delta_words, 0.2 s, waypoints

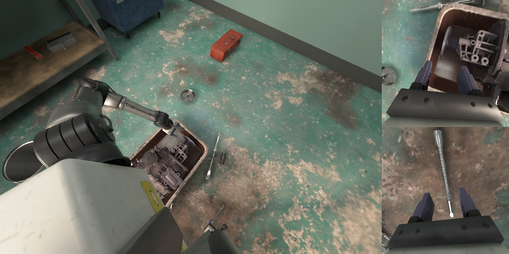R 154 1061 -319, 23 94 27, 76 0 -65, 55. L -94 818 285, 43 90 -9, -54 17 -82, 55. Base. Camera 1143, 0 93 36, 100 0 0

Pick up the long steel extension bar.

R right 11 down 29 away 13 tipnear 3 tipleft 3 close 17 L right 1 away 1 B500500500
